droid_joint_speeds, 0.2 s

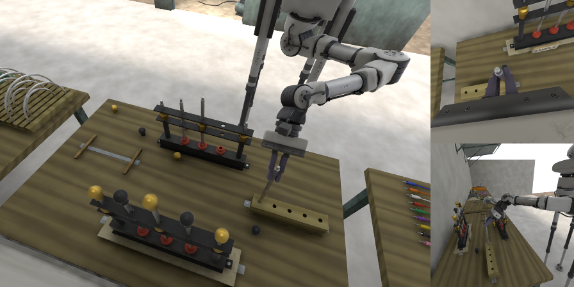R joints -56 101 89 108 119 63 -63, 873 17 1046, 71 1 -71, 2 -100 0, 12. Torso joints 663. Base. Camera 1213 -74 1556, -61 -15 -78, -31 95 5

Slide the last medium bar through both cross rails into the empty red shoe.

[-0.01, 0.08, -0.11, -0.03, -0.14, 0.05, 0.07, 1.00, 0.000, 0.000, 0.000, 0.00]
